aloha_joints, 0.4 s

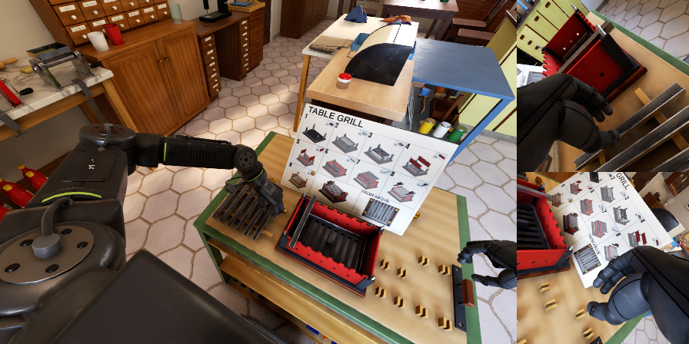R joints 109 86 -121 130 73 -37 14, 434 -260 214, 9 6 -99, 81 58 11, 18, tips 13 24 104, 20 55 106, 6 55 106, -8 34 55, -18 33 49. L joints 65 58 -92 101 106 -47 -62, 435 177 67, 0 0 -100, 0 100 0, 20, tips 13 -23 105, 20 -56 106, 5 -55 105, -8 -34 55, -18 -33 50. Torso joints 733. Base. Head 29 49. Camera 121 38 641, 57 33 -75, 49 -87 0
[1.137, 1.004, -1.614, 1.763, 1.850, -0.813, -1.081, 0.24, 0.013, -0.023, 0.105, 0.020, -0.056, 0.106, 0.005, -0.055, 0.105, -0.008, -0.034, 0.055, -0.018, -0.033, 0.050, 1.903, 1.501, -2.112, 2.264, 1.282, -0.653, 0.241, 0.22, 0.013, 0.024, 0.104, 0.020, 0.055, 0.106, 0.006, 0.055, 0.106, -0.008, 0.034, 0.055, -0.018, 0.033, 0.049, 0.733, 0.000, 0.000, 0.000, 0.515, 0.850]

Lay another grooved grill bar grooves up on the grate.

[1.121, 0.984, -1.642, 1.728, 1.859, -0.779, -1.115, 0.24, 0.012, -0.023, 0.105, 0.020, -0.056, 0.106, 0.005, -0.054, 0.105, -0.008, -0.034, 0.055, -0.018, -0.033, 0.049, 1.901, 1.500, -2.114, 2.263, 1.279, -0.650, 0.242, 0.22, 0.013, 0.024, 0.104, 0.020, 0.055, 0.106, 0.006, 0.054, 0.105, -0.008, 0.034, 0.054, -0.018, 0.034, 0.048, 0.734, 0.000, 0.000, 0.000, 0.515, 0.850]
